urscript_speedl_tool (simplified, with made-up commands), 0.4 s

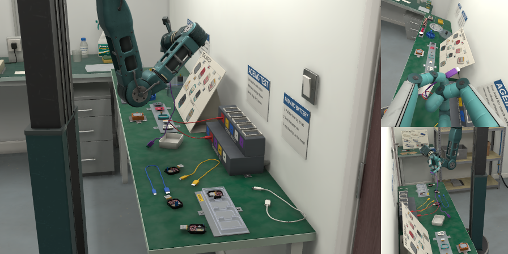R -48 395 1812, 2 50 87, 99 12 -9, 8, tips 0 -6 145, -18 -11 99, -8 5 149. Base. Camera 775, 0 35 94, 100 -1 0

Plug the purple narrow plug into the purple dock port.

speedl(in_tool([0.138, 0.039, -0.109, 0.11, -0.04, 0.29]), a=5)
rq_move(255)
set_thumb([0.000, 0.000, 0.000])
set_index([0.000, 0.000, 0.000])
set_middle([0.000, 0.000, 0.000])
set_base([0.000, 0.000, 0.000])
